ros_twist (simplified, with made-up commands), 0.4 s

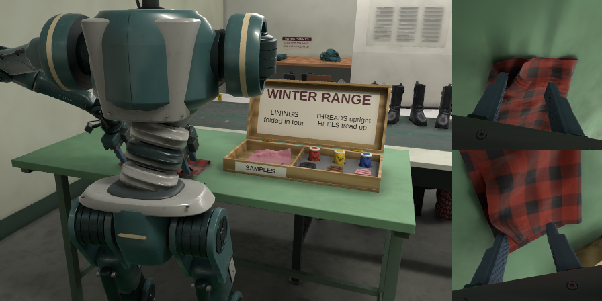R 328 13 36, 47 -6 -88, 87 -13 48, 46. L 373 250 37, 46 -9 -88, 87 -15 47, 46. Base. Camera -872 -355 493, 93 19 -31, 20 -98 0

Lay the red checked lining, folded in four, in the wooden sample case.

right_twist: {linear: {x: -0.004, y: -0.004, z: 0.018}, angular: {x: 0.00, y: 0.05, z: 0.00}}
right_gripper: {position: 0.045}
left_twist: {linear: {x: -0.003, y: 0.004, z: 0.018}, angular: {x: 0.02, y: 0.04, z: 0.00}}
left_gripper: {position: 0.046}
cmd_vel: {linear: {x: 0.000, y: 0.000}, angular: {z: 0.000}}
